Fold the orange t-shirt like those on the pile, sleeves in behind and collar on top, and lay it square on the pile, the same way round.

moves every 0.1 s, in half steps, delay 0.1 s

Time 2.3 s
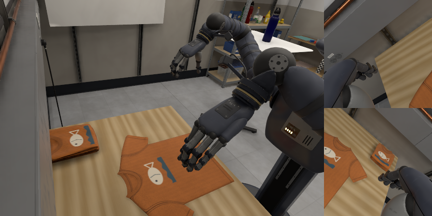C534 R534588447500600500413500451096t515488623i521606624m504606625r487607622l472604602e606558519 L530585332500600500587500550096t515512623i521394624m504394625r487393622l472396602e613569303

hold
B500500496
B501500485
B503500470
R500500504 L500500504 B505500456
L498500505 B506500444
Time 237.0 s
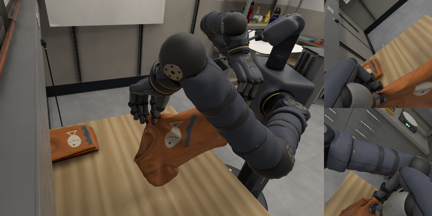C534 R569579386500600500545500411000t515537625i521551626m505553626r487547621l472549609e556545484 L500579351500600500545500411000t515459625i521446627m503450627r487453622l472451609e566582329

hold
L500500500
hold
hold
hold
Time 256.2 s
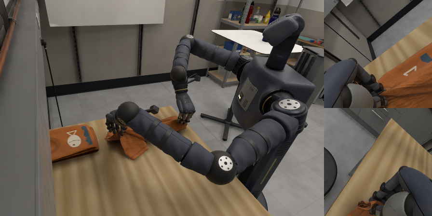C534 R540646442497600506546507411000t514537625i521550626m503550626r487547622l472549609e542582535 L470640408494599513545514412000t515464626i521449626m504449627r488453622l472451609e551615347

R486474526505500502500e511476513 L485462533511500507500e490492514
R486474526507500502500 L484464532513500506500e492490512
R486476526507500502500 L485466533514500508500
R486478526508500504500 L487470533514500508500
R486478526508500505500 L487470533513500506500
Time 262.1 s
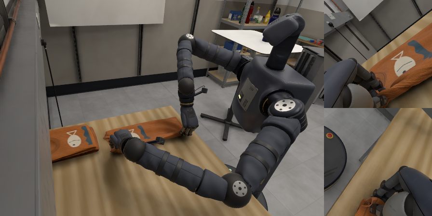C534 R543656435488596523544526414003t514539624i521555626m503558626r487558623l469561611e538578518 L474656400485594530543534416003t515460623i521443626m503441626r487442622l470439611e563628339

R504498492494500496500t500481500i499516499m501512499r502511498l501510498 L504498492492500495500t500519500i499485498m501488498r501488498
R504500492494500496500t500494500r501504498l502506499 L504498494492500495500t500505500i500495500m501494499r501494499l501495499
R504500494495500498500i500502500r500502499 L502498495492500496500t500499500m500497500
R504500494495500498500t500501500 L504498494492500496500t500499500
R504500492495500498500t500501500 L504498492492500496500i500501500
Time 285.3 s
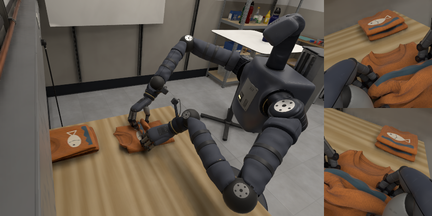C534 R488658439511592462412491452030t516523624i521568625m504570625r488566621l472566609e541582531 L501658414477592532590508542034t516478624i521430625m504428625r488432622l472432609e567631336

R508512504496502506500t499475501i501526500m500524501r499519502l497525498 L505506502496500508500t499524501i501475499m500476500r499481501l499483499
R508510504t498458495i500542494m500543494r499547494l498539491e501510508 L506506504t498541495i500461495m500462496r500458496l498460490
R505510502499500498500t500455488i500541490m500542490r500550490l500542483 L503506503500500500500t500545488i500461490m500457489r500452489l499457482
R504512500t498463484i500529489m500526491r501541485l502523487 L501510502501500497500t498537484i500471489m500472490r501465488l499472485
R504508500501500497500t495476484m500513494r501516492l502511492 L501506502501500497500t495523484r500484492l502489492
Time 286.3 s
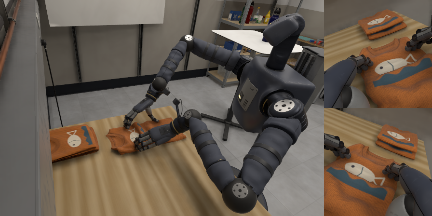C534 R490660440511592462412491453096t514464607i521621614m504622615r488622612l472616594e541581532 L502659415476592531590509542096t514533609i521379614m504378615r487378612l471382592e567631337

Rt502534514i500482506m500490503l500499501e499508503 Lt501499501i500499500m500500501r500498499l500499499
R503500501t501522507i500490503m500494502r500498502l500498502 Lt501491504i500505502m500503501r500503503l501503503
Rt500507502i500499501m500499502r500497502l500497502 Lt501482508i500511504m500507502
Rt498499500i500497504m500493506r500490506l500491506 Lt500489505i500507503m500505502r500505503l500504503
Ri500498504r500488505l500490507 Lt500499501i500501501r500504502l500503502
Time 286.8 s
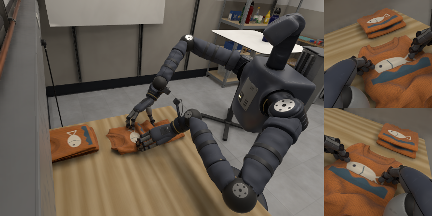C534 R491659440512592463412492453095t518497624i521602622m504611619r488615617l472612597e541581533 L503659416477592532590508542096t516518619i521388618m504383617r487383616l472387596e567631337

Rt497498500m500493505r500488503l500491506 Lt499505498i500498500m500500501r500503502l500502502
Rt497496499i500499501 Lm500500502r500504502l500503502
Rt497497500m500498501r499493500l500496502 Lt499504498i500499501m500501502r500504502l500503502
Ri500499500m500494500l500497502 L500502500l500503502
Rt497501501i500496500r499491500l500494503 Li500501501m500502501r500503502l500502502
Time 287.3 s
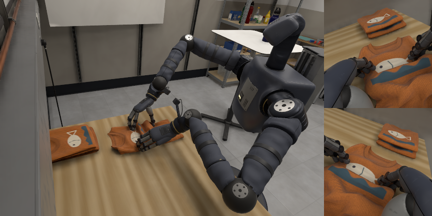C534 R491659440512592463412492453094t518493624i520601626m504603626r488602621l472600605e541581533 L503659416477592532590508542096t516519618i521388619m504385620r488389619l472392599e567631337

L500502500m500502502r500503502l500503502
Rt498500500 Lt499501500
hold
Rr500497501 Li500500501
Lr500502500
Rt498498499i501501499m500501499r500499500l500501499 L499504503t500501500r500501500l500501501
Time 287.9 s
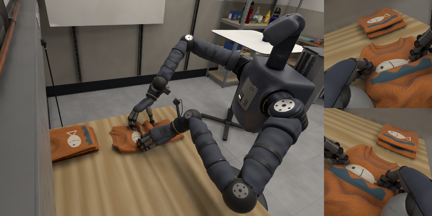C534 R491659440512592462412492453089t518494625i520597626m504598625r488595621l472594608e541582533 L503660416477592532590508542096t515521618i521389621m504388622r488392621l472395602e567631337

Rt498489496i501512496m500511496r499511497l500508496 L500508504t499506498i500494496m500494496r500492496l499494496
R501508504501500497500t496478489i500524489m500521491r500524491l499522486 L500512506502500499500t500512493i500486490m500488491r500483489l498485488
Rt498474485i500525486m500529485r500529487l497529478 L498514507t501513490i500484487m500485488r500482487l498482484
R502506499t498479483i500521486r500523488 L498514507t498509490i500488489m500488490
R503508497t498489489i500512491m500512492r500513492 L498510507500500500500t497505491i500494494m500493494r500491493
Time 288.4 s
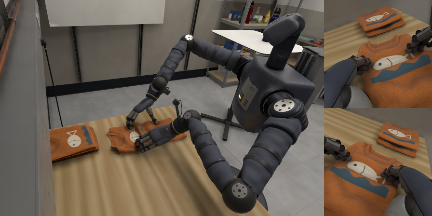C534 R491660440513592463412493453096t515469613i521621614m504623614r488621611l471616593e541582533 L503662417478592533590507542096t517534610i521374610m504375612r488376610l470380589e567633338

R505508496t500497495r500507495 L500506506t496503494l499496496
R503510497t501500500r500503498l499504496 Li500499500
R505510496r500501499l499504496
R503508497t500500501l499504495 L502502499500500500500t500501497
R503506497 L503502501t501501497
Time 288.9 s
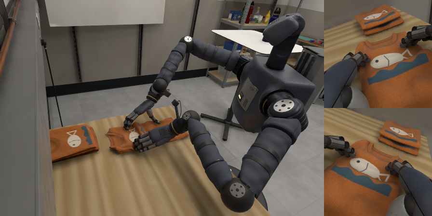C534 R492662439513592463412493453096t516463606i521630607m504630609r488631604l469623585e541584533 L503663418478592533590506542096t513537605i521370607m504370608r488369605l469375583e567633338

R502504499 Lt501501498
R502504499501500497500t499501500 Lt502502497
Rt499501500 Lt502502497
R500502500 Lt503502498
hold
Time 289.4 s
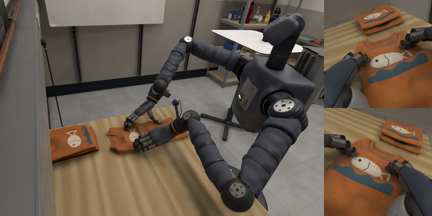C534 R493663439514592464412495453096t515463606i521630607m504630609r488631604l469625584e540584532 L503663418478592533590506543096t513536606i521370607m504370608r488369605l469375583e567633338

Lt502502498
L500502500500500500500
hold
R500496500499500503500t499501501 L500494500
R501486502r500499501 L501486502t501501499
R499476503 L501476502499500503500
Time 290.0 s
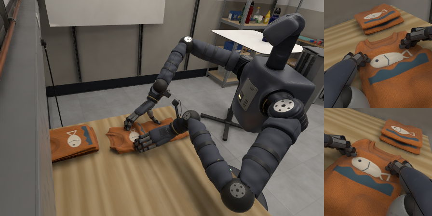C534 R493662439513592463412494453096t515464606i521630607m504630609r488631604l469625584e541584532 L503662418479592533590506542096t515537605i521370607m504370608r488369605l469375583e567633338

R499468503499500503500 L501468502497500503500t500500501
R501464502t501500500 L501464502
R501464502r500500499 L501464502498500501500t499499501e485482501
R498466501501500502500 L500466500e487482500
R500472500 L500472500499500503500e489486500
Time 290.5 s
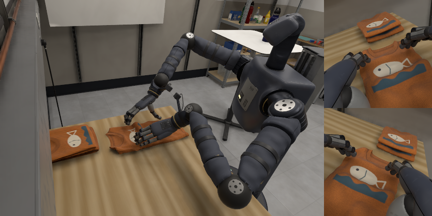C534 R493653440512592463412492453096t515464606i521630607m504630609r488630605l469625584e542579534 L503654418477592531590508542096t515537606i521370607m504370608r488369605l469375583e564630339

R500480500499500503500 L501480502
hold
hold
R500500500
hold
Lt500499501i500501501
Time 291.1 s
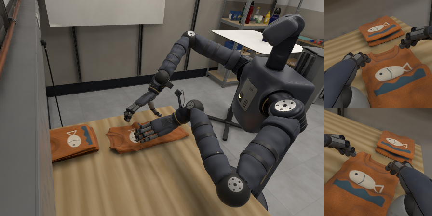C534 R492650440511592463412491453096t515464606i521630607m504630609r488630604l469625584e543577535 L504650418476592531590509542096t515536606i521370607m504370608r488369605l469375583e563628339

Lt500495505i500506506m500503503r500502501
Lt502489511i500512511m500510509r500507506l501503504
Lt499482514i500519514m500518515r500515512l501507508
Lt501482511i500518511m500519513r500517513l502515515
Lt502487506i500513506m500514508l502516514
Lt500493503r500510506
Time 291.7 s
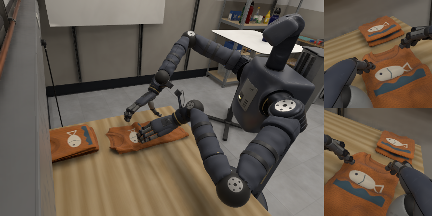C534 R492650440511592463412491453096t515464606i521630607m504630609r488630604l469625584e543577535 L504650418476592531590509542096t515519620i521388622m504386622r488383616l470383592e563629339

Lm500503501r500506503l501506504
Ll500503502
Ri500499501
Rt500504505i500494506m500497503r500499502
Rt502511510i500487511m500489509r500494507l500497504
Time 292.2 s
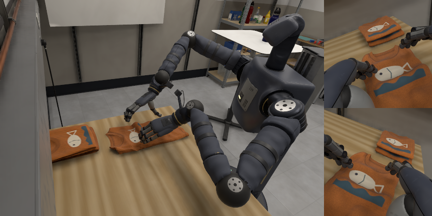C534 R492650440511592463412491453096t515464606i521629608m504630609r488630604l469625584e543577535 L504650418476592531590509542096t515512623i521394624m504394625r488392622l472395602e563629339

Rt499520514i500481514m500486512r500487511l501492509
Rt502519511i500482511m500484511r499485512l502484515
Rt502513507m500487508r500484510
Rm500490505r500488507
Rt499502501l500496503
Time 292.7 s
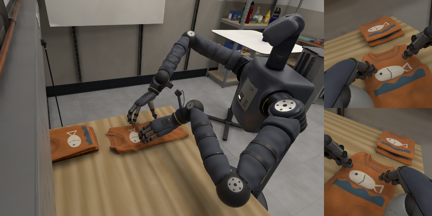C534 R492650440511592463412491453096t517487623i521607624m504610624r487612619l471609599e543577535 L504650418476592531590509542096t515512623i521394624m504394625r488392622l472396602e563629339

Rt497501500l501496503
hold
Rt499500500
hold
hold
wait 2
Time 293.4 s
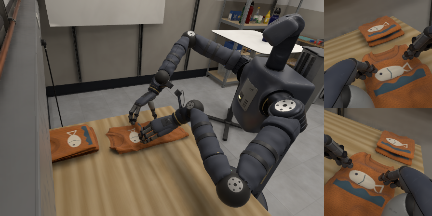C534 R492650440511592463412491453096t515488623i521606624m504606625r488607622l472605602e543577535 L504650418476592531590509542096t515512623i521394624m504394625r488392622l472396602e563629339

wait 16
R500504500t500505501i500494501m500494500r500494500l500496502 L500502500t500490501i500510501m500507500r500507500l500504502
R500506500t500511501i500488501m500488500r500488500l500491505 L500506500t500486501m500513500r500513500l501509505
R500508500t500508501i500488501m500489500r500489500 L500508500t500493501i500509501m500513500r500512500
R500508500t500506500i500495500m500496500r500496500l500494503 L500508500t500495500i500505500m500505500r500505500l500506503
R500508500r500496500 L500508500t500495500i500504500r500503500
R500508500t500512501i500494501m500497500l500498501 L500508500t500482500i500509501m500502500l500502501
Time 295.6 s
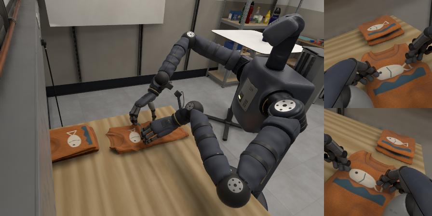C534 R492652440511592463412491453081t515498624i521593625m504595625r488595622l472596607e543578535 L503652418476592531590509542079t515501625i521406625m504407625r488405622l472404607e563629339

R500508500t499503500i500498500m500497500r500498500e499500498 L500508500t500496500i500503500
R502508499t500513501i500494501m500496500r500499500e499500498 L500510500498500501500t500504500i500499500m500502500
R500508500t501527497i500486499m500493499r500495500l501496501 L500510500
R501510502t500496500i500502500m500499500r500499500l501500500 L501508502
R501510502t500487499i500507499r500501500l500501500 L501508502
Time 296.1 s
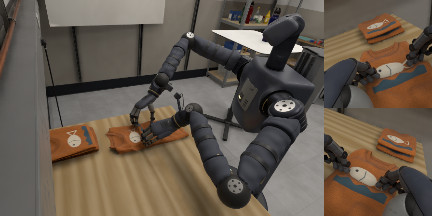C534 R492654440511592463412491453058t515515625i521585626m504590625r488591622l472592608e542579534 L503654418476592530590510542072t515496625i521409625m504408625r488407622l472406608e564630339

R502510499499500503500 L502510499
R502510499t500493499 L502510499
R500510500 L500510500501500502500
R500510500 L500510500
R500510500 L500510500
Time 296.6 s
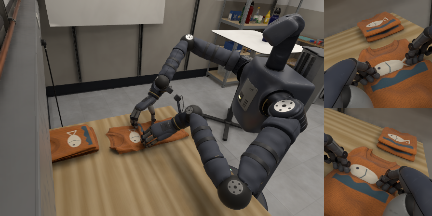C534 R493657440509592462412490453074t515503624i521592625m504591625r488592622l472593608e542582535 L503657418476592531590510542074t515498625i521409625m504408625r488407622l472406608e564631339

R500510500 L500510500
R501510502 L500510500
L500508500
Rt499499500
Lt499501499
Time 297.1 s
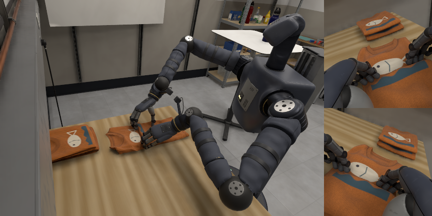C534 R493658440509592462412490453074t516503624i521592625m504591625r488592622l472593608e542584535 L504658418475592531590510542074t516497625i521409625m504408625r488407622l472406608e565632339

hold
R500506500 L500506500498500501500t499502500
Rt499509500i500491500m500492500r500492500l500488501 Lt499492500i500509500m500509500r500508500l500508502
R503506501t499513500i500487500m500488500r500489500l500485501 L503506501t499486500i500512500m500512500r500512500l500511502
R505506502499500503500i500488500m500488500r500489500l500487500 L505506502499500503500t499487500i500512500m500512500r499512500l500512501
R504506505t499511500m500489500r500488500 L505506502t499488500i500505500m500510500r499511500l500509500
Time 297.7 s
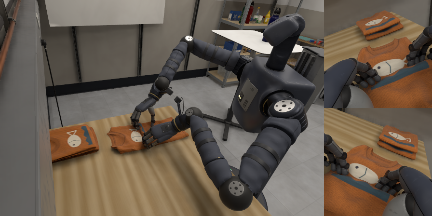C534 R493658440509592462412490453057t516510624i521582625m504582626r488585622l472580609e542584535 L504659418475592531590510542057t516490624i521419625m504418625r488416622l472416610e565632339

R504506505499500503500t499503500i500495500m500495500r500495500 L505506502497498503500t498496500i500505500m500505500r500505500l500503499
R505506502t499503500i500496500m500496500r499495500 L505506502t498497500i500504500m500504500r500505500l500503500
R506506504t499503500r499497500 L505504502t498497500
R506506504498500501500t499506499i500496499m500497499r500493500l500496500 L505504502498500501500t499494500i500504500r500505500l500505500
R506506504499500503500t501523495i500487498m500492498r500491500l500494500 L505506502t500477495i500513498m500507499r500506500l500505500
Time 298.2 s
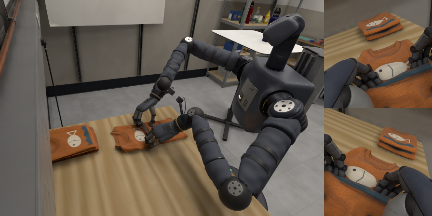C534 R494658441508592461413487453041t516518624i521575625m504575626r487577622l472577609e543586538 L505658419473592530590512542041t516482624i521425625m504425625r487425622l472424609e565633339

R506506504t502536488i500480495m500488497l500494500 L506504504499500503500t502463487i500521495m500512497r500506500l500505500
R506506504t502526492i500486497r500493500l500495500 L505504502499500503500t501472491i500516496r500506500l500506500
R508504504500500500500t500507498i500494499m500494499r500491500l500493500 L505504502t500492498i500507498m500507499r500508500l500507500
R506504504498500501500t499498501i500496500m500496500r500492500l500494500 L505502502498500501500t499503502i500503500m500503500r500507500l500507500
R503506503t499496502i500497500r500492499l500494500 Lt499506503i500502501m500502501r500506500l500505500
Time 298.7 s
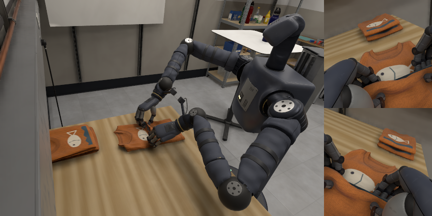C534 R496658442505592461413485453009t517540620i521563624m504564624r488567622l472567609e544588541 L507659420471591529589515542006t517458619i521438623m504436624r488434622l472433609e565634340

Rt499495502i500498500m500498500 Lt499506503i500501501m500502501r500505500l500504500
Rt499496502i500500501m500499501r499495499l501497500 Lt499505502r500505500l500503500
Rt499496502 Lt499504501m500502500r500505500l500503500
Rr500496500l500498500 Lm500501500l500503500
Rt499500500i500499500m500498500r500496500l500498500
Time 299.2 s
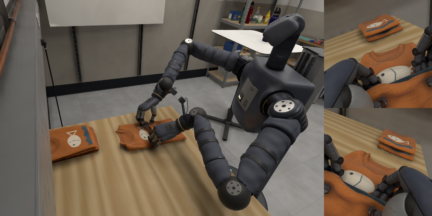C534 R496658442505591460413484453016t516531624i521562625m504562625r487561622l473561609e544589542 L507658420471591528589515542012t515466623i521439625m504439624r488440622l472440609e565634340

Rt499499500i500501500m500500501r500498501l499500501 L503506501500500500500t500503501i500499501m500498501r500501500l500499500
R504508500499500503500t499486503i500514503m500514503r499513503l499511502 L503506501498500505500t499515504i500485503m499485503r499486502l499487501
R505510502496500508500t499469502i500531502m500528502r500531502l498527500 L503506501496500508500t500531504i500470503m500471503r499466501l497471500
R503508503496500506500t500466501i500535500m500531501r500538500l500535496 L503506501498500505500t500535501i500466500m500468501r500461499l500467497
R501510504t499466497i500525498m500527498r501531497l500527494 L503510501498500501500t499537496i500474497m500478499l501477495
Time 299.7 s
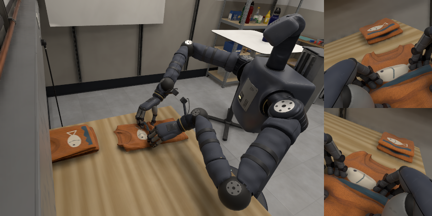C534 R496658442501591458414480454051t517517626i521585628m504582628r487581625l470579611e545592543 L507658420467590527589520542049t518481628i521416628m504418628r487417625l470419611e565634340

Rt497470494l502515494 L503514501t496532492i500487497m500486497r501487497l502487495
R503514501t495477493m500507498r500505498 L503514501t493526492r500495499l501493496
R503512501502500499500t493483494 L503512501499500496500t491519493m500496499
R501512504503500497500t492490495 L503510501500500496500t490511495l500496498
R501510502503500497500t492496497 Lt490505497
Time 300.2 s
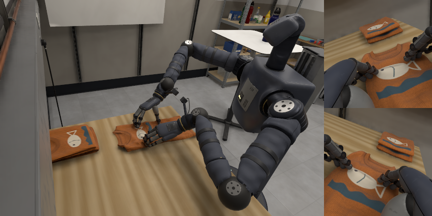C534 R497658442503591459413482454096t519482621i521602625m504602625r488603621l473598605e545592544 L508658420469591528589518542096t519519621i521398625m504398625r487397622l472402605e565635340

R501508502501500497500t492500499 L500508500499500498500t491500499
R501506502501500497500t492503501 L502506499499502496500t492496501m500499500
Rt493505502 L502506499500502496500t492493502
R499506503502498499500t493507502 Lt493491503
R499506503504498499500t494509502 L499506498499500498500t495489503
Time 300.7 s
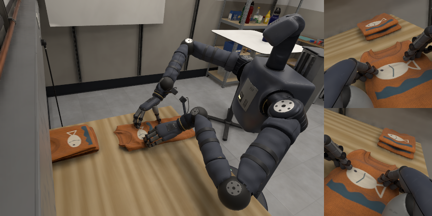C534 R497658442506591460413486454096t515482621i521602625m504602625r488603621l473598605e544589542 L508658421473591530590513542096t514518621i521398625m504398625r487397622l472398604e565634340

R499506503502500499500t498511503i500495501m500498500r500495500l499500500e497490491 L499506498499500498500t496488503
R499506503502500499500t501521505i499490502m500495500r500494500l499499501e498494494 L497506499499500498500t496488503
R498506501501500497500t502531505i499485502m500492500 Lt497489503
Rt500526504i500487501m500492500r500494500l500498501 L499506498500500500500t498490502
R498506501t499511501i500495499m500495500r500495500l500496502 L499506496500500500500t499490502
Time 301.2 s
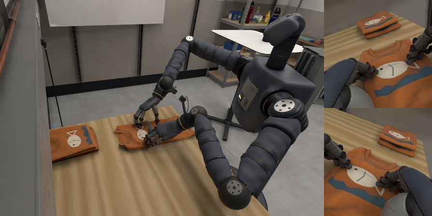C534 R498658443509592462412489453072t517505627i520589627m504596625r488597621l472597606e544585541 L509658421475592530590511542096t512509624i521398625m504398625r487397622l472398604e565634340

R500506500502500499500t498497499i500502499r500495500l500496502 L499508498499500498500
R500506500t498493499r500496500l500496501 Lt499495501
R500506500t497492498r500496500l500497501 L497506499t500496501
R501506502499498498500t498492498i500502499 L497506499500500500500
Rl500501500 L500506500t500497500
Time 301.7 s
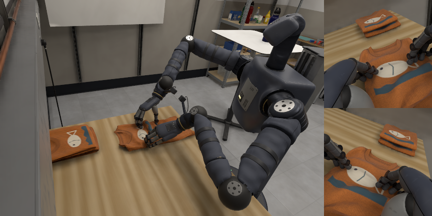C534 R498658443510592462412491453070t517505626i521589626m504592625r488589621l473588610e544584540 L509658421477592531590509542092t514504625i521398625m504398625r487397622l472398604e565634340

R501504502i500500499m500499500r500497500l500500499
R501504502502500499500m500498500r500496500l500499500 L500504500498498501500t501498500
R501504504 Lt501499500
Ri500499500m500498500r500497501l500499500
Rr500497501l500498500 L500504500t501500500
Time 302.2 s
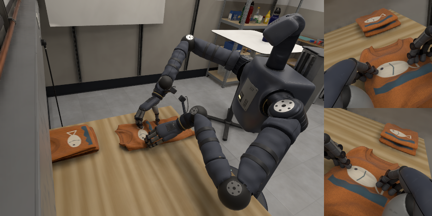C534 R498658443511592463412491453073t517502625i521589625m504591625r488587621l473587609e544583540 L509658421477592531590508542091t515504625i521398625m504398625r487397622l472398604e565634340

hold
L500504500500500500500
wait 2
R501492502t498503500i500498500m500499500 L498492501t500493501i500508500m500507500r500507500l500505503
R503482501t499518500i500490500m500495500 L499482503t500488500i500513500m500512500r500512500l501509504e490488502
R503474501t501536496i500481499m500490499 L501474504499500503500i500512500m500512500r500512500l501509504
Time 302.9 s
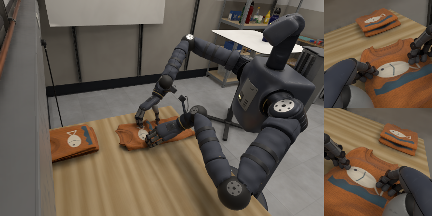C534 R498657443511592463412491453070t515503625i521587625m504589625r488585622l473586609e544583540 L509657421477592531590508542083t516501625i521403626m504402625r487401622l472401605e565634340

R505474502499500503500t503546489i500475497m500485498r500497500l500497500 L505472502t499492499i500511500m500512500r500512500l500508503
R506476504t504541484i500473494m500480497r500489500l500490500 L505476502499500503500t500493500i500506500m500504500l500508502
R508482504499500503500t498481503i500508501m500498501r500495500l500496500 L506482504499500503500t501474496i500516499m500509499r500508500l500509501
R508488504m500505502 L508488505499500503500t500495500i500502500m500502500r500504500l500505500
R505494502498500501500 Lt500506500i500498500m500502500r500499500l500499500
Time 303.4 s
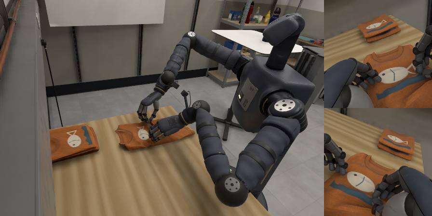C534 R499651444509592462412490453018t516537621i521567624m504573624r488577622l472579609e546579542 L511652422475592530590510542043t516477623i521422625m504417625r487417622l473416610e563631341

L503498501t499514501r500498500
hold
R502500499t500503500i500497500m500496500r500496499l500497500 Lt500502500i499500500m500501500r500501500l500501500
R510496503499500503500t501511499m500498500l500496500 L504498500i500501500
R517492504498500505500t500503500m500497500l500498500 L509498501
